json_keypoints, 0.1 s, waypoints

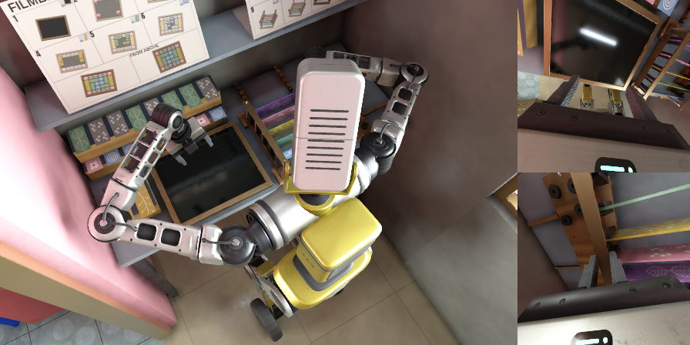R 396 -350 945, -3 -26 -97, 10 96 -26, 21. L 388 149 1048, -2 -21 -98, 0 -98 21, 85. Base. Camera -210 321 2049, 38 -25 -89, -57 -82 -1
{"right": {"points": [398.8, -319.2, 1060.4, 393.4, -370.0, 949.9, 397.7, -330.4, 939.1]}, "left": {"points": [390.3, 174.4, 1165.2, 387.3, 97.8, 1058.9, 387.8, 200.8, 1036.8]}, "base": [0.0, 0.0, 0.000]}

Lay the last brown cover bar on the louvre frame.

{"right": {"points": [398.8, -319.9, 1060.7, 394.7, -360.0, 947.3, 396.7, -340.7, 942.1]}, "left": {"points": [390.1, 175.5, 1165.0, 387.0, 97.5, 1059.7, 387.7, 200.1, 1036.3]}, "base": [-0.2, 0.0, 0.000]}
